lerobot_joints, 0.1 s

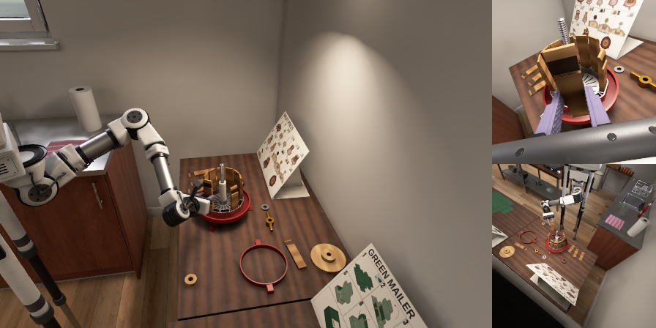R joints -8 108 113 116 127 111 -138, 725 -197 985, 77 48 -42, 53 -85 0, 32. Torso joints 670. Base. Camera 302 -956 1730, 52 64 -57, 79 -62 2
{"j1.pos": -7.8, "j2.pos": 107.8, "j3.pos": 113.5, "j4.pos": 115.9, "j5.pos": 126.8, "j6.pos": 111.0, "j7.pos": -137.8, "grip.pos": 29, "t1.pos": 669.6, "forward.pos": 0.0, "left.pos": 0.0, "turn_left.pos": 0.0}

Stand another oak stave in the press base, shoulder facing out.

{"j1.pos": -9.5, "j2.pos": 106.9, "j3.pos": 115.7, "j4.pos": 114.2, "j5.pos": 129.6, "j6.pos": 107.6, "j7.pos": -136.7, "grip.pos": 0, "t1.pos": 669.7, "forward.pos": 0.2, "left.pos": 0.0, "turn_left.pos": 0.0}
